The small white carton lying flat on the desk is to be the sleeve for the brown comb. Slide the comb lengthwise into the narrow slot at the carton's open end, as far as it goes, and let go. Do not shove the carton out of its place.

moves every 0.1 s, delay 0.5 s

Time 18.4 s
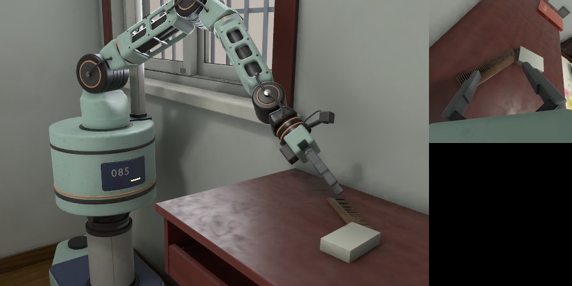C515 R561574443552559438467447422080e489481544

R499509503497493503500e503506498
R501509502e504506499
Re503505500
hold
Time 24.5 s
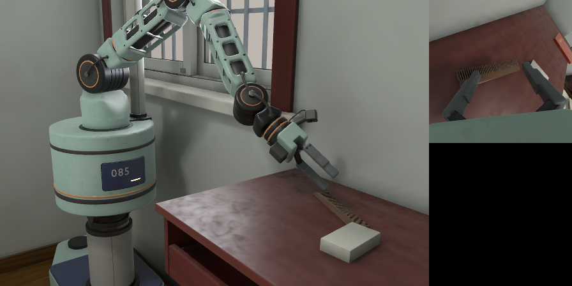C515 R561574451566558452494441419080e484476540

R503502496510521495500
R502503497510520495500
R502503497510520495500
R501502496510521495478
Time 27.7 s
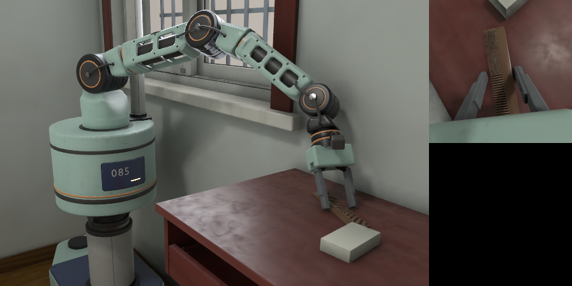C515 R565588445510584446402500481048e497502540

hold
R500501500500500500460
R500501500500500500490
R500501500500500500490
R500501500500500500490
R500500500
R500498500500501500500
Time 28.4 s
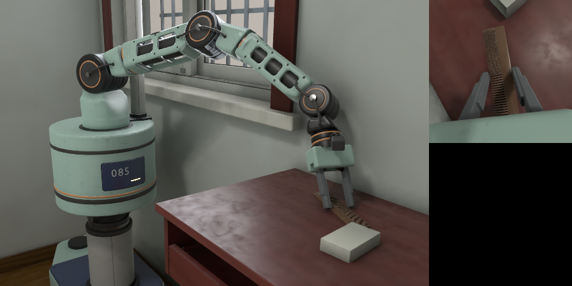C515 R565588445510584446402500481040e497502540

R501495499500502499500
R501494499501503498500
R502493498501503497500
R502495498501503497500
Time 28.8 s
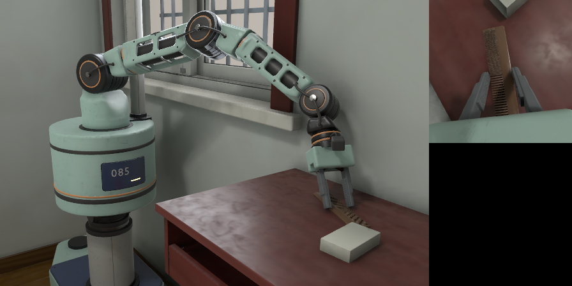C515 R565588445510584446402500481039e497502540

R502496498500503497500
R502497498500504497500
R502497498500504497500
R502497498500503497500
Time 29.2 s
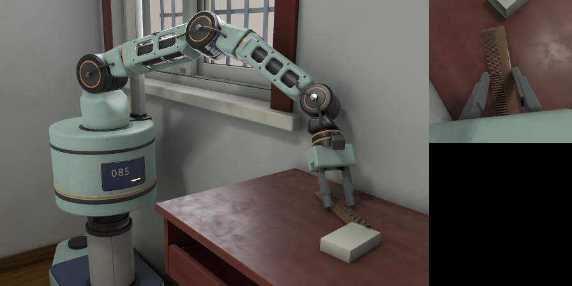C515 R565588445510584446402501483039e497502540

R502498498500502498500
R502499498500502498500
R501499499
hold
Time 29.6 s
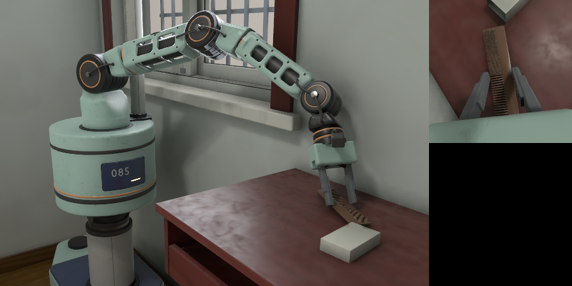C515 R566586444511584446401505487039e497502539

R499499500500500500500
hold
R500500500
R501500496500501500500
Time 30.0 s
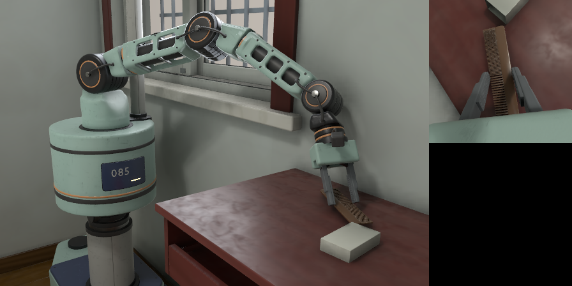C515 R567586443512583446401508490039e497503539

R502500492500502500500
R502500488499504500500
R502501487499504500500
R502502487498504500500
R501504488498503500500
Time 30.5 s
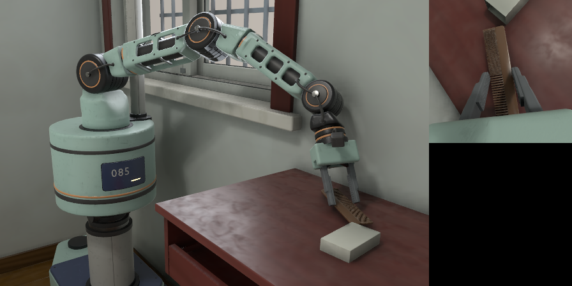C515 R567586443512583446401508490039e497503539

R501503491499503500500
R501502494499502500500
hold
hold
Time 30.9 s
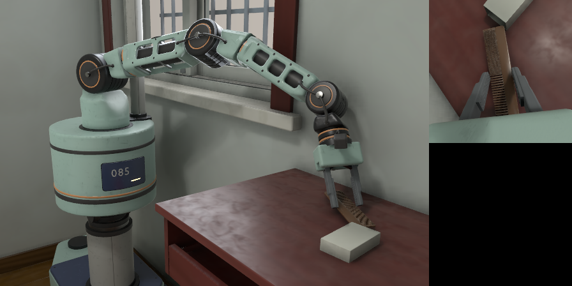C515 R567586440510583445400508494039e497508536

R500499500
hold
hold
R500499500500500500510
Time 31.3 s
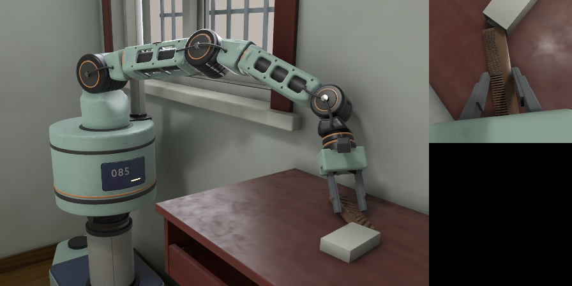C515 R568587436508582444400507497039e497514533

R500499500500500500509
hold
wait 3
R500497500499499500500
R500493500498496500500
